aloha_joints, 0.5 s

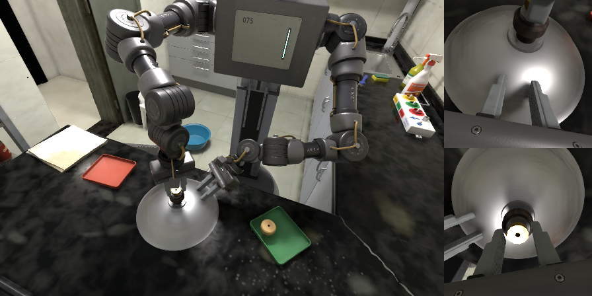R joints 94 12 -113 73 -70 10 -69, 597 -147 874, 0 0 -100, 66 -75 0, 35. L joints 46 15 -73 95 -26 -43 -115, 543 -83 813, 50 -59 -64, -76 -65 0, 30. Torso joints 734. Camera 958 59 1418, -72 -15 -68, -26 96 6
[0.797, 0.260, -1.283, 1.655, -0.456, -0.749, -2.002, 0.27, 1.638, 0.214, -1.968, 1.282, -1.220, 0.171, -1.212, 0.32, 0.734]

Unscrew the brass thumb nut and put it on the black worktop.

[0.794, 0.255, -1.286, 1.636, -0.454, -0.739, -2.007, 0.27, 1.622, 0.216, -1.947, 1.269, -1.234, 0.154, 0.027, 0.32, 0.736]
